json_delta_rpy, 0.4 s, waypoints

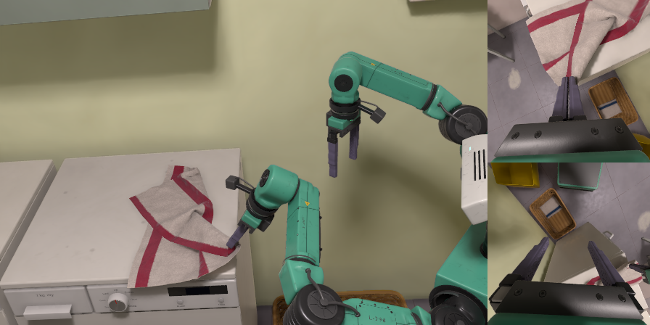R 446 -66 1054, 0 0 -100, 0 100 0, 80. L 577 212 937, 50 18 -85, 33 -94 -1, 2. Camera -108 875 1799, 57 -60 -56, -76 -64 -8

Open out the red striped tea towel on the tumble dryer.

{"right": {"position": {"x": 0.0, "y": 0.4, "z": 0.0}, "rotation": {"roll": 0.0, "pitch": -0.1, "yaw": 0.0}}, "left": {"position": {"x": -39.0, "y": 4.1, "z": -56.2}, "rotation": {"roll": -2.4, "pitch": 6.2, "yaw": -0.6}, "grip": 0.00}}
